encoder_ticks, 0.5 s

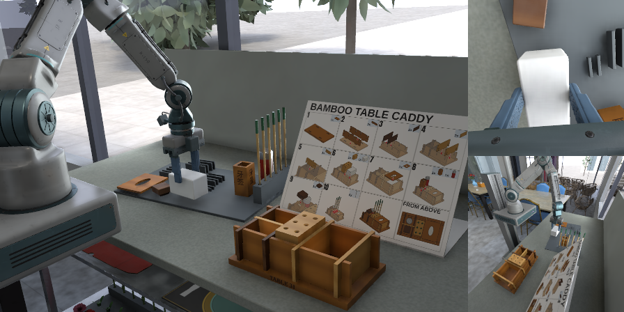R joints -36 47 -39 119 55 35 47, 496 32 885, 0 0 -100, 100 1 0, 57. Torso joints 598. Base. Camera -325 -913 1345, 69 65 -32, 66 -75 -7
1640,2586,1601,3397,2679,2441,2577,57,598,0,0,2048

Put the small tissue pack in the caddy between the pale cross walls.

1696,2528,1477,3431,2641,2515,2665,55,598,0,0,2048
